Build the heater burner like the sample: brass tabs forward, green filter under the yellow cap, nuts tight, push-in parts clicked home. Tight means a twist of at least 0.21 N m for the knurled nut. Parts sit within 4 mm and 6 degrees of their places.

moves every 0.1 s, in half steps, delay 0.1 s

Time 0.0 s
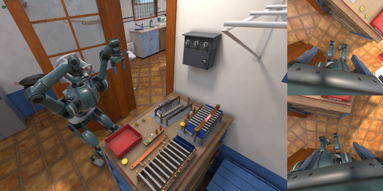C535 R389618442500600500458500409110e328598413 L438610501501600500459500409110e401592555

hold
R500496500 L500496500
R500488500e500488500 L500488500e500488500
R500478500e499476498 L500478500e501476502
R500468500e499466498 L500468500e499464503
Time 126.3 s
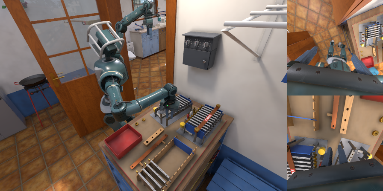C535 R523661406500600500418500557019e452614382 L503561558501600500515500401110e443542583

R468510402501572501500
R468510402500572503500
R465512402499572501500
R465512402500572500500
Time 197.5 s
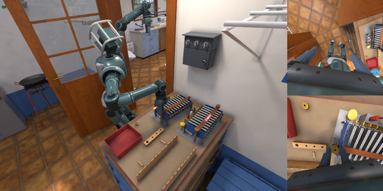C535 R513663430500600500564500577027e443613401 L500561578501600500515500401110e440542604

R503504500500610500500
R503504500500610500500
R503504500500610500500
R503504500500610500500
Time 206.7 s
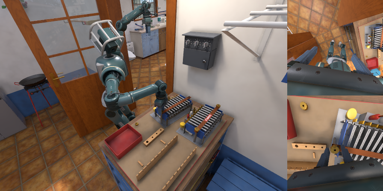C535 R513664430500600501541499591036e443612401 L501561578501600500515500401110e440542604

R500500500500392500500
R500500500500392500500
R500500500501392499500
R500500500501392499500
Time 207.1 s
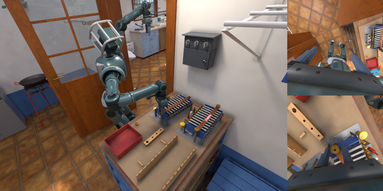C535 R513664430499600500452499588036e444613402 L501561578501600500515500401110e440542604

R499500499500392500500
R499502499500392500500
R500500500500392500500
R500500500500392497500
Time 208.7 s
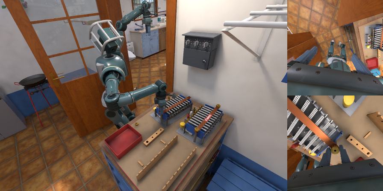C535 R513664430500600500506500400027e444612402 L501561578501600500515500401110e440542604

hold
R500500500499534501500
R499500499499570501500
R500500500500592500500
R500500500500602500500
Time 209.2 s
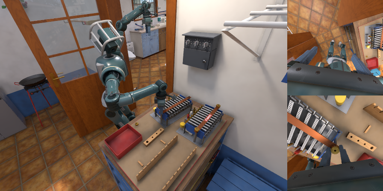C535 R513664430500600500472500404027e444613402 L501561578501600500515500401110e440542604

R500500500499608501500
R500500500499608501500
R500500500500608500500
R500500500500608500500
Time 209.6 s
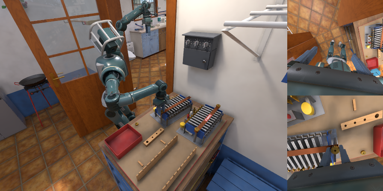C535 R513664429499600500416499445027e444613402 L501561578501600501515500401110e440542604

R501500501500610500500
R501500501501608501500
R501500501501608501500
R501500501501608501500
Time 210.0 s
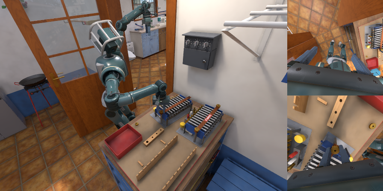C535 R513664429500600500403500523027e443612401 L501561578501600501515500401110e440542604

R501500501501608501500
R501500501501610501500
R504500501501608501500
R504500501500608500500
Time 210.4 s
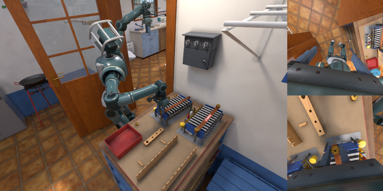C535 R513664430500600501451499587027e443612401 L501561578501600501515500401110e440542604

R504500501500608500500
R503500500500608500500
R504500499500610500500
R504500499500610500500
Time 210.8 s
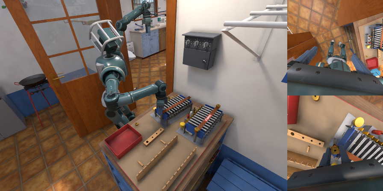C535 R513664430500600501529499596027e443612401 L501561578501600501515500401110e440542604

R504500499500608500500
R504500499500608500500
R503500497499608501500
R503500497499608501500
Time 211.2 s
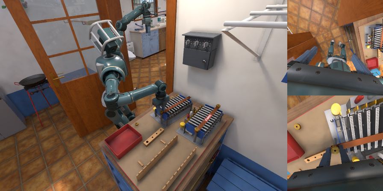C535 R513664430500600501594499534027e443612401 L501561578501600500515500401110e440542604

R503500497499608501500
R503500497499606501500
R501500499499594501500
R501500499500576500500
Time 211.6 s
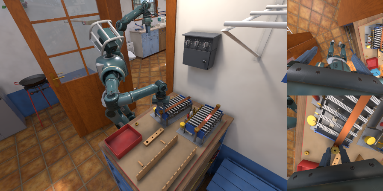C535 R513664430500600500590500457027e443612401 L501561578501600500515500401110e440542604

R500500497500544500500
hold
hold
R501500499500466500510
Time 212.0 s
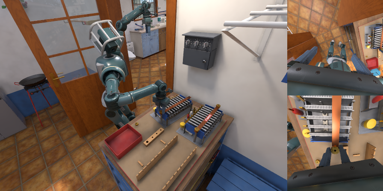C535 R513664430501600500575500434027e443612401 L501561578501600500515500401110e440542604

R501500499500430500509
R501500499500406500500
R500500500500396500500
R499500501499392499500
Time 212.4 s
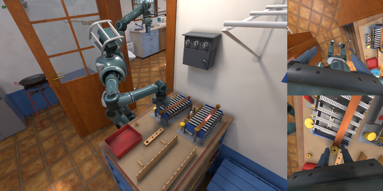C535 R513664430500600500599500483036e443612401 L501561578501600501515500401110e440542604

R500500500499392499500
R500500500500392500500
R500502500500392500500
R500502500501392499500
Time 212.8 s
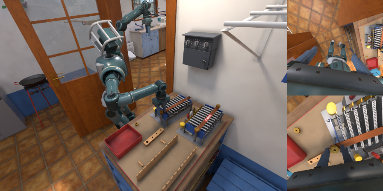C535 R513664430500600500580500560036e443612401 L501561578501600500515500401110e440542604

R500500500500390500500
R500498500500390500500
R500500500500392500500
R499500499500392500500
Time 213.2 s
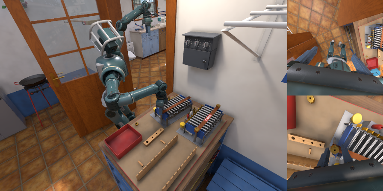C535 R513664430500600501510499599036e444612402 L501561578501600500515500401110e440542604

R500500500501392499500
R500500500501390499500
R500500500499392499500
R500500500499392499500
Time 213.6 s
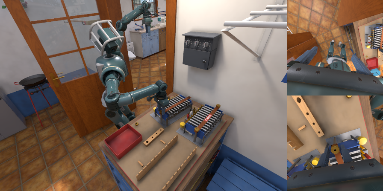C535 R513664430499600501442499582036e444612402 L501561578501600500515500401110e440542604

R500500500500392500500
R500500500500392500500
R500500500500390500500
R500500500500390500500
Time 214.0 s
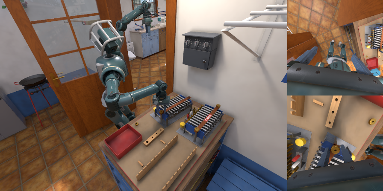C535 R513664430499600500400499504036e444613402 L501561578501600500515500401110e440542604

R500500500500392500500
R500500500500392500500
R500500500500394500500
R500500500500406500500
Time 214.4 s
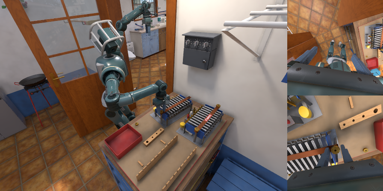C535 R513664430500600499422499437036e444613402 L501561578501600500515500401110e440542604

R500500500500426500464
R500500500500456500500
hold
R499500499500498500500
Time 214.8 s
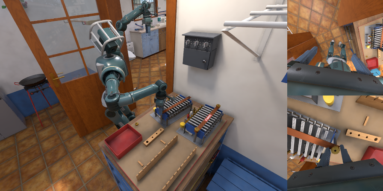C535 R513664430500600499468499405026e444613402 L501561578501600500515500401110e440542604

hold
hold
hold
hold
R500500500500534500500
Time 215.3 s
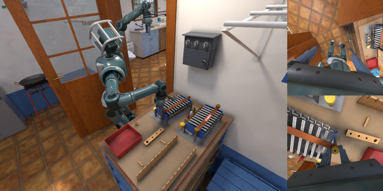C535 R513664430500600499468499405025e444612402 L501561578501600500515500401110e440542604

R500500500500572500500
R500500500500592500500
R499500501501602501500
R499500501501608501500
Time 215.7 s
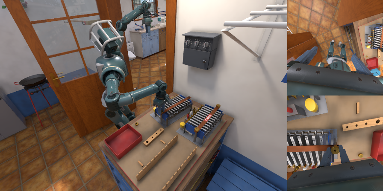C535 R513664429500600499417499444025e444613402 L501561578501600501515500401110e440542604

R499500501501608501500
R500500503501610501500
R501500501501608501500
R501500501501608501500
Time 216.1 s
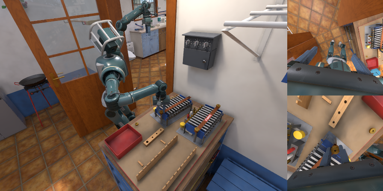C535 R513664429500600500401500512025e444612402 L501561578501600501515500401110e440542604

R501500501501610501500
R501500501501610501500
R503500503501608501500
R504500501501608501500
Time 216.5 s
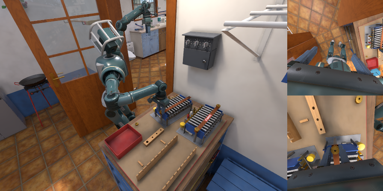C535 R513664429500600500441500581025e443612401 L501561578501600501515500401110e440542604

R504500501501608501500
R504500501500608500500
R503500500500610500500
R504500499500610500500
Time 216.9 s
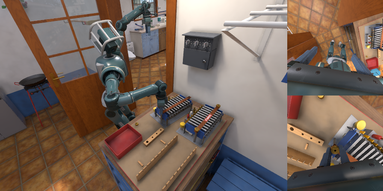C535 R513664430500600501529500596025e443612401 L501561578501600501515500401110e440542604

R504500499500610500500
R504500499500608500500
R504500499500608500500
R503500497500610500500
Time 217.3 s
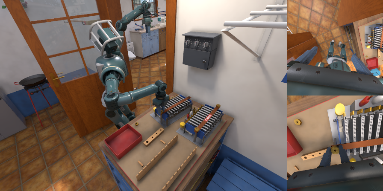C535 R513664430500600501590499544025e443611401 L501561578501600500515500401110e440542604

R503500497500610500500
R503500497500608500500
R503500497499606501500
R501500499499594501500
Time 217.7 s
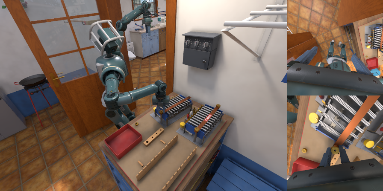C535 R513664430501600500594499465025e443612401 L501561578501600500515500401110e440542604

R500500497500576500500
R500500497500544500500
hold
hold
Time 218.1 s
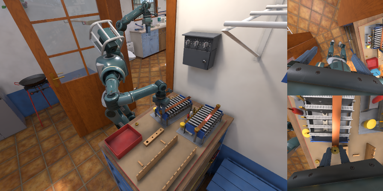C535 R513664430501600500575499434025e443611401 L501561578501600500515500401110e440542604

hold
R500500497500466500511
R500500497500430500500
R500500500500406500500
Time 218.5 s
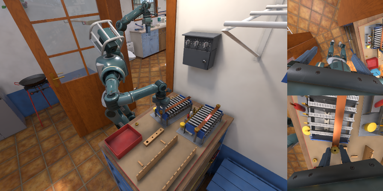C535 R513664429501600500585499448033e443611401 L501561578501600500515500401110e440542604

R501500501500396500500
R501500501500392500500
R500500500500392500500
R500500500500392500500
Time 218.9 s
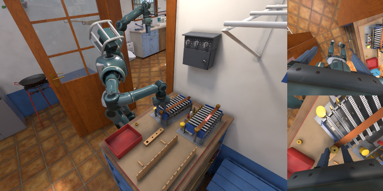C535 R513664430500600500595500533036e443612401 L501561578501600500515500401110e440542604

R500500500501392499500
R500500500501392499500
R499500499499392499500
R500500500499390499500
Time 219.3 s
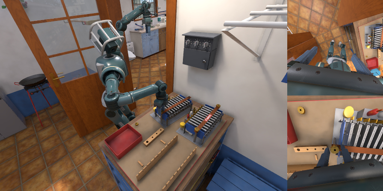C535 R513664430500600501541499591036e443612401 L501561578501600500515500401110e440542604

R500500500500392500500
R500500500500392500500
R500500500501392499500
R500500500500392500500
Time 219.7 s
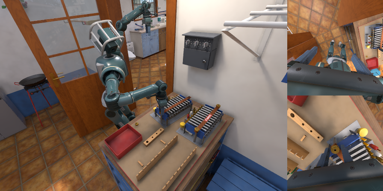C535 R513664430500600501461499592036e443612401 L501561578501600500515500401110e440542604

R500500500500392500500
R500500500501392499500
R500500500501392499500
R500500500499392499500
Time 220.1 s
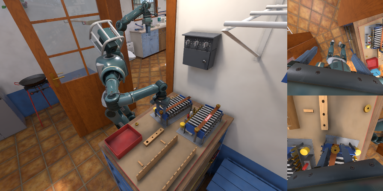C535 R513664430499600501406499535036e444612402 L501561578501600500515500401110e440542604

R500500500499392499500
R500500500500390500500
R500500500500392500500
R500500500500392500500
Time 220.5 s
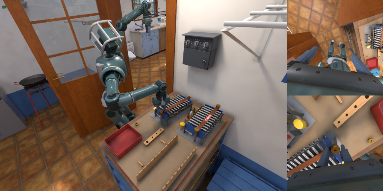C535 R513664430500600500411499455036e444613402 L501561578501600500515500401110e440542604

R500500500500392500500
R500500500500392500500
R500500500500394500500
R500500500500406500500
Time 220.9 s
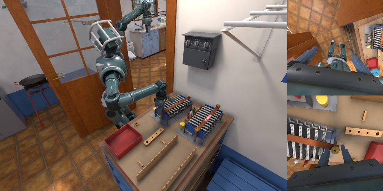C535 R513664430500600499471499404036e444613402 L501561578501600500515500401110e440542604

R500500500500424500464
R500500500500458500500
R500500500500486500500
hold
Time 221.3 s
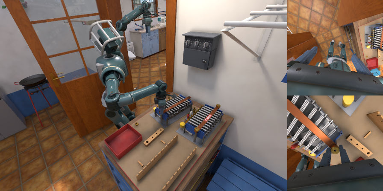C535 R513664430500600499506499400026e444613402 L501561578501600500515500401110e440542604

hold
hold
R500500500500536500500
R500500500500574500500
R500500500500596500500
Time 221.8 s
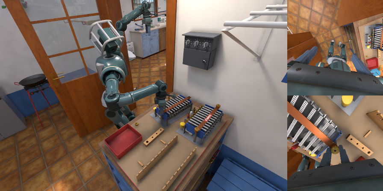C535 R513664430500600499496499400025e444613402 L501561578501600501515500401110e440542604

R500500500500606500500
R500500500500612500500
R500500500500614500500
R500500500500612500500
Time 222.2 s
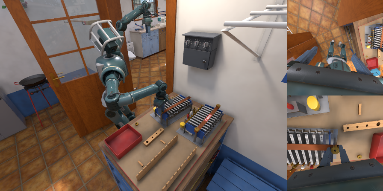C535 R513664429500600500420500440025e444612402 L501561578501600501515500401110e440542604

R500500500501612501500
R501500501501612501500
R501500501501614501500
R501500501500612503500
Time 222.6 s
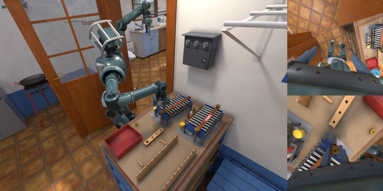C535 R513664429500600500402500520025e443612401 L501561578501600501515500401110e440542604

R501500501500612503500
R501500501500614500500
R501500501500614500500
R503500500500612500500
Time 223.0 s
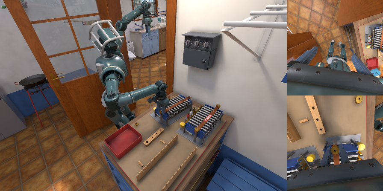C535 R513664429500600500442500582025e443612401 L501561578501600501515500401110e440542604

R503500500500610500500
R503500500500598500500
R503500500501580501500
R503500500501558501500
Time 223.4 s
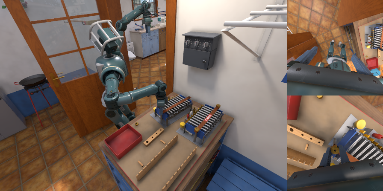C535 R513665430500600500526500597025e443611401 L501561578501600500515500401110e440542604

R503500500500540500500
R503500500500534500500
R504500499500532500500
R504500499500532500500
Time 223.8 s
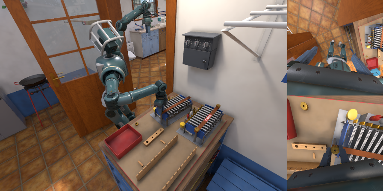C535 R513665430500600501552500585025e443611401 L501561578501600501515500401110e440542604

R504500499500532500500
R504500499500532500500
R504500499500532500500
R503500497500532500500
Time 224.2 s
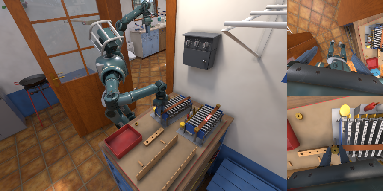C535 R513665430500600501574500568025e443611401 L501561578501600500515500401110e440542604

R503500497500530500500
R503500497500530500500
R503500497499532499500
R503500497499534499500
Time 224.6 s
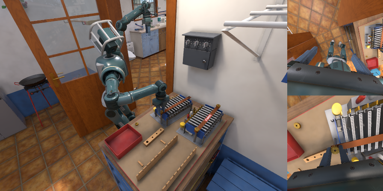C535 R513665430500600501587500549025e443611401 L501561578501600500515500401110e440542604

R503500497500532500500
R500500500500490500500
hold
hold
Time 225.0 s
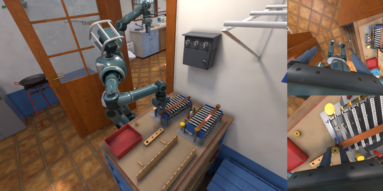C535 R513665430500600501591500541025e443611401 L501561578501600500515500401110e440542604

hold
hold
R500500500500506500500
R500500500500512500500
R500500500500516500500
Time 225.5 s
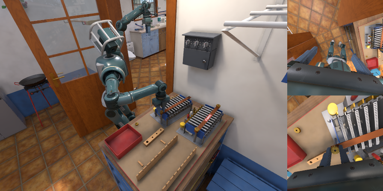C535 R513665430500600501591500542025e443611401 L501561578501600500515500401110e440542604

R500500500500516500500
hold
hold
R500500500500504500511
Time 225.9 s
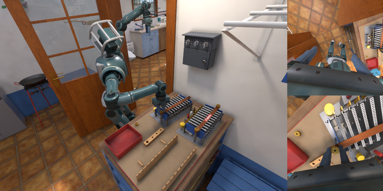C535 R513665430500600501594500535025e443611401 L501561578501600501515500401110e440542604

hold
hold
hold
hold
hold
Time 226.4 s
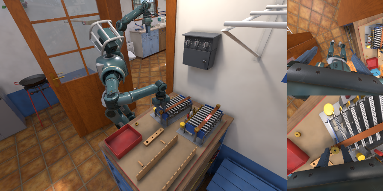C535 R513665430500600501594500534036e443611401 L501561578501600500515500401110e440542604

R500478500500498500500
R497456500500494500500
R490446501500476500500
R482452501500454500504
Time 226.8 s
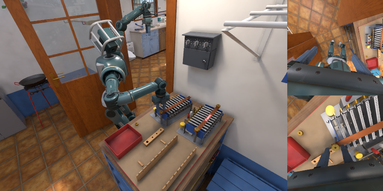C535 R512657430500600501591500541036e443610401 L501561578501600500515500401110e440542604

R476476501500438500500
R472506500500430500500
R472520500500426500500
R472520500500426500500
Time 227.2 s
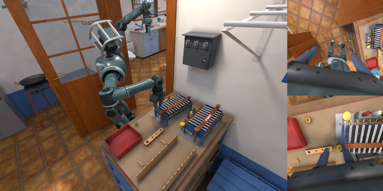C535 R506656430500600500559500581040e437600402 L501561578501600500515500401110e440542604

R473520501500426500500
R473520501500426500500
R470522501500426500500
R472520500501426499500
